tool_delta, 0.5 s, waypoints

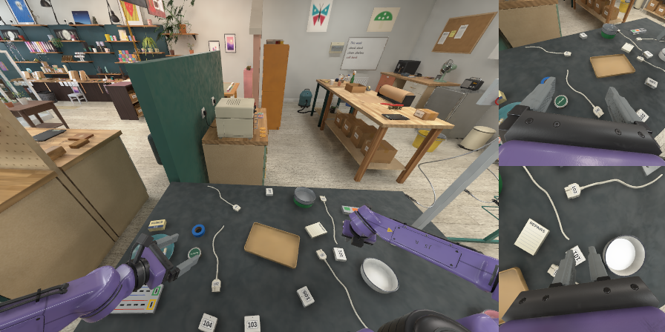R 413 632 360, 26 93 24, 88 -12 -46, 26. L -207 522 266, 49 53 70, 78 9 -62, 94. Base. Camera 752, 0 59 80, 100 0 0

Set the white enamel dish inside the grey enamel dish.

R447557527492498515500 L500500500 B500500500
